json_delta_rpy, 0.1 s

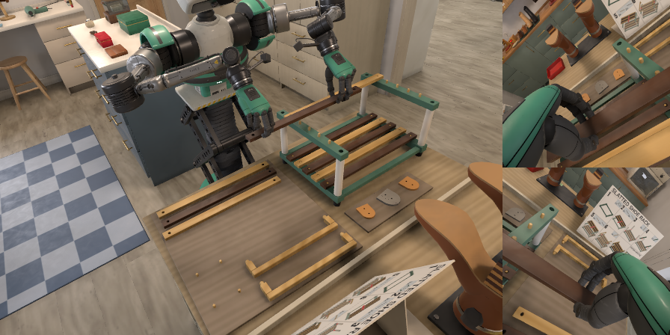R 529 -96 270, 0 0 -100, 100 -1 0, 23, tips 15 27 124, 24 65 126, 6 65 125, -10 43 56, -22 42 51. L 534 192 272, 0 0 -100, -100 1 0, 23, tips 14 -28 124, 24 -65 125, 6 -66 125, -10 -42 56, -22 -42 51. Base. Camera 1251 -521 839, -68 35 -65, 53 84 -11

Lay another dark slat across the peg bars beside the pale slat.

{"right": {"position": {"x": -0.6, "y": 24.1, "z": -0.2}, "grip": 0.09}, "left": {"position": {"x": -1.6, "y": 23.9, "z": 0.0}, "grip": 0.09}}
